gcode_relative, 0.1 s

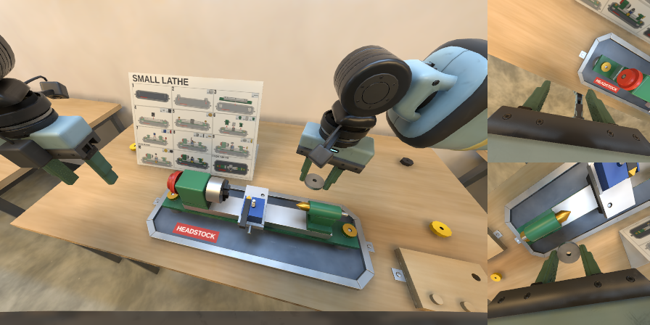R 424 -159 150, 0 1 -100, 47 88 1, 41. L 397 298 192, 1 0 -100, 1 -100 0, 69. Base. Head 0 46. Camera 198 0 441, 69 0 -72, 0 -100 0

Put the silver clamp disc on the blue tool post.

T1 G91 G1 X-7.3 Y20.2 Z6.9 A-0.1 B0.2 C1.0 S30.9
